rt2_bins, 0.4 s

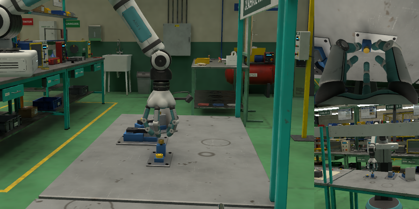R 599 -160 95, 0 0 -100, -92 -40 0, 50, tips 0 -33 147, 31 -10 147, 19 26 147, -19 26 147, -31 -10 146. Base. Camera 271 -1559 432, 22 96 -16, 98 -22 0

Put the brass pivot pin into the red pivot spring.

0 128 130 111 128 128 128 195 128 134 128 123 130 128 125 124 128 131 124 128 132 129 128 128 128 128
